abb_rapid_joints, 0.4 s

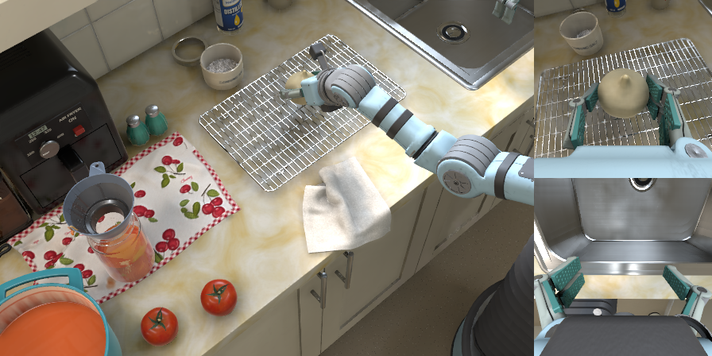R joints 70 0 46 0 -115 0, 553 -213 85, 0 0 -100, 0 -100 0, 120. L joints 60 14 45 -158 62 -26, 699 310 78, 72 -10 -69, -20 -98 -8, 71. Torso joints 358. Camera 30 868 1061, 46 -30 -83, -62 -78 -6
T_ROB_R: MoveAbsJ [69.6,0.0,45.6,-0.1,-115.2,0.0], vmax, fine, tool0;
T_ROB_R: g_MoveTo 119.9;
T_ROB_L: MoveAbsJ [60.2,14.5,45.0,-157.5,61.6,-26.0], vmax, fine, tool0;
T_ROB_L: g_MoveTo 70.6;
Set_torso [357.9];

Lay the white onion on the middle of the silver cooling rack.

T_ROB_R: MoveAbsJ [69.6,0.1,45.6,0.1,-115.2,0.0], vmax, fine, tool0;
T_ROB_L: MoveAbsJ [58.5,14.2,41.7,-156.4,56.6,-27.9], vmax, fine, tool0;
T_ROB_L: g_MoveTo 60.8;
